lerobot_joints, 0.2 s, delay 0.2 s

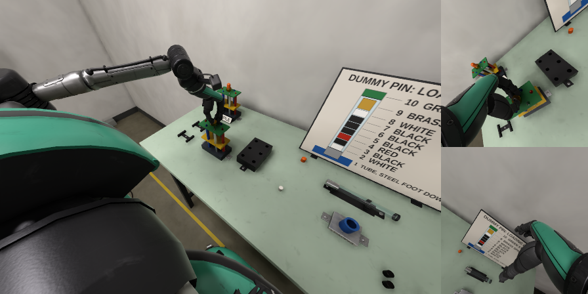R joints 123 25 -78 72 -100 96 -134, 566 -88 1313, 0 0 -100, 100 0 0, 96, tips 15 -12 123, 21 106 124, 4 106 125, -13 107 122, -28 104 102. L joints 68 95 -61 124 80 -67 30, 412 356 1013, -17 1 -99, -98 5 17, 11, tips 16 -42 121, 25 -66 126, 6 -68 126, -9 -41 57, -21 -41 52. Torso joints 283. Base. Head 39 43. Camera 103 51 1337, 51 46 -73, 62 -78 -5
{"right_j1.pos": 122.8, "right_j2.pos": 24.7, "right_j3.pos": -77.7, "right_j4.pos": 71.9, "right_j5.pos": -100.4, "right_j6.pos": 95.6, "right_j7.pos": -134.2, "right_grip.pos": 100, "right_thumb_x.pos": 14.9, "right_thumb_y.pos": -12.0, "right_thumb_z.pos": 123.1, "right_index_x.pos": 21.1, "right_index_y.pos": 105.6, "right_index_z.pos": 124.2, "right_middle_x.pos": 3.9, "right_middle_y.pos": 106.3, "right_middle_z.pos": 125.3, "right_ring_x.pos": -12.5, "right_ring_y.pos": 106.7, "right_ring_z.pos": 121.6, "right_little_x.pos": -28.1, "right_little_y.pos": 104.4, "right_little_z.pos": 102.2, "left_j1.pos": 68.1, "left_j2.pos": 94.7, "left_j3.pos": -60.6, "left_j4.pos": 124.3, "left_j5.pos": 79.8, "left_j6.pos": -66.9, "left_j7.pos": 29.9, "left_grip.pos": 11, "left_thumb_x.pos": 15.9, "left_thumb_y.pos": -41.9, "left_thumb_z.pos": 121.0, "left_index_x.pos": 24.8, "left_index_y.pos": -66.3, "left_index_z.pos": 126.2, "left_middle_x.pos": 5.7, "left_middle_y.pos": -68.5, "left_middle_z.pos": 126.3, "left_ring_x.pos": -9.4, "left_ring_y.pos": -40.6, "left_ring_z.pos": 57.1, "left_little_x.pos": -21.4, "left_little_y.pos": -40.7, "left_little_z.pos": 51.8, "t1.pos": 283.1, "forward.pos": 0.0, "left.pos": 0.0, "turn_left.pos": 0.0, "pan.pos": 38.7, "tilt.pos": 43.3}

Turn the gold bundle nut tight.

{"right_j1.pos": 123.0, "right_j2.pos": 24.8, "right_j3.pos": -77.6, "right_j4.pos": 72.3, "right_j5.pos": -100.3, "right_j6.pos": 95.8, "right_j7.pos": -133.9, "right_grip.pos": 100, "right_thumb_x.pos": 14.9, "right_thumb_y.pos": -12.0, "right_thumb_z.pos": 123.1, "right_index_x.pos": 21.1, "right_index_y.pos": 105.6, "right_index_z.pos": 124.3, "right_middle_x.pos": 3.9, "right_middle_y.pos": 106.3, "right_middle_z.pos": 125.3, "right_ring_x.pos": -12.6, "right_ring_y.pos": 106.7, "right_ring_z.pos": 121.6, "right_little_x.pos": -28.2, "right_little_y.pos": 104.3, "right_little_z.pos": 102.2, "left_j1.pos": 67.6, "left_j2.pos": 96.2, "left_j3.pos": -60.9, "left_j4.pos": 122.3, "left_j5.pos": 87.9, "left_j6.pos": -63.2, "left_j7.pos": 12.0, "left_grip.pos": 0, "left_thumb_x.pos": 17.9, "left_thumb_y.pos": -58.9, "left_thumb_z.pos": 113.0, "left_index_x.pos": 21.6, "left_index_y.pos": -48.4, "left_index_z.pos": 120.2, "left_middle_x.pos": 5.4, "left_middle_y.pos": -50.9, "left_middle_z.pos": 118.8, "left_ring_x.pos": -10.5, "left_ring_y.pos": -42.8, "left_ring_z.pos": 55.9, "left_little_x.pos": -21.4, "left_little_y.pos": -41.8, "left_little_z.pos": 50.7, "t1.pos": 283.1, "forward.pos": 0.0, "left.pos": 0.0, "turn_left.pos": 0.0, "pan.pos": 38.6, "tilt.pos": 43.2}
